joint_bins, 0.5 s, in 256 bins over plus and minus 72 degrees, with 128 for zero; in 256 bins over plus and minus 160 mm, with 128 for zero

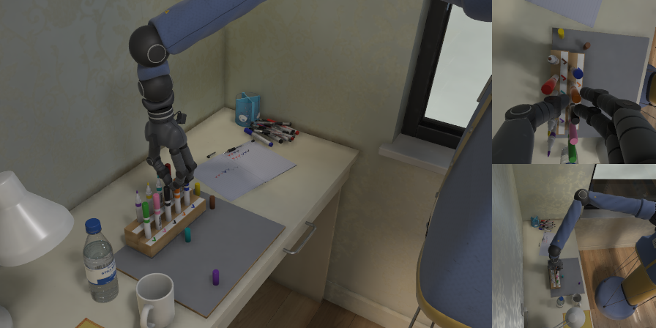R joints 90 27 -117 84 -68 6 -29, 808 -180 158, -10 -4 -99, -99 6 10, 11, tips 0 -19 177, 15 19 179, -15 11 176. Torso joints 863. Base. Camera 151 670 922, 39 -74 -56, -87 -48 3

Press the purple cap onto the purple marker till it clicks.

128 128 128 128 128 128 128 31 128 128 128 128 127 128 128 132 129 128 128 128 128
